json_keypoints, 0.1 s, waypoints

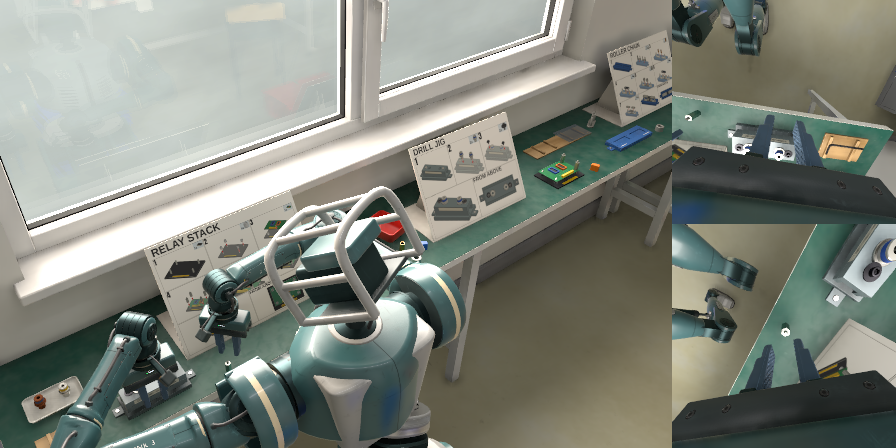R 372 109 73, 1 0 -100, 74 67 1, 28. L 302 321 131, 0 1 -100, 6 100 0, 28. Base. Camera -583 508 1229, 63 -48 -61, -60 -80 0
{"right": {"points": [370.5, 108.5, 192.8, 353.8, 92.9, 72.6, 389.4, 125.0, 73.0]}, "left": {"points": [302.2, 320.0, 251.2, 303.1, 344.5, 131.3, 300.1, 296.8, 131.1]}, "base": [0.0, 0.0, 0.000]}

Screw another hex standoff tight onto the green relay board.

{"right": {"points": [370.4, 109.0, 191.9, 353.3, 93.2, 71.7, 389.1, 125.1, 72.1]}, "left": {"points": [301.6, 319.2, 251.2, 303.6, 343.5, 131.3, 299.8, 295.9, 131.1]}, "base": [0.0, -1.0, 0.000]}
